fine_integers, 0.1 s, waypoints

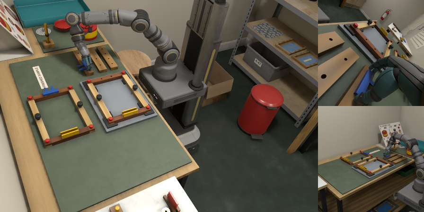R 506 -57 47, 0 1 -100, 0 100 1, 66, tips 13 1 105, 20 79 105, 5 80 105. Base. Camera 880 1080 985, -43 -56 -71, -86 50 13
50584,-5653,4670,-53,-31378,-89,6577,1264,88,10457,1985,7881,10522,538,7970,10534,0,0,0

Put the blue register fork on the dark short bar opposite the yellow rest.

50630,-5676,4201,-59,-31386,-76,6259,1264,-12,10457,1985,7781,10522,538,7470,10534,11,-21,0
